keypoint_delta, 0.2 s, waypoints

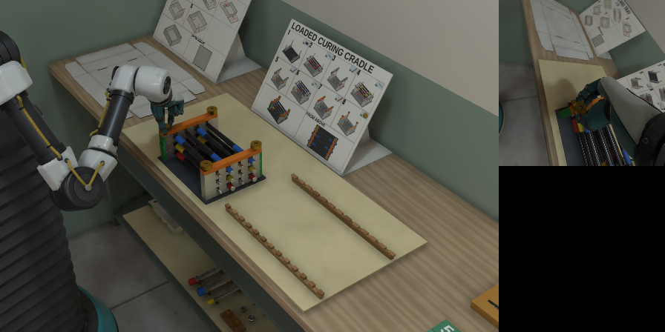R -233 1018 1566, 0 100 0, 14 0 99, 18, tips 9 30 124, 24 64 125, 3 63 124, -10 41 58, -21 41 53. Base. Camera 1138, 0 59 81, 100 0 0

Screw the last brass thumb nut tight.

R500499500500500516500500486t514540481i496479491m502482491r500500499l500501499 B501500500
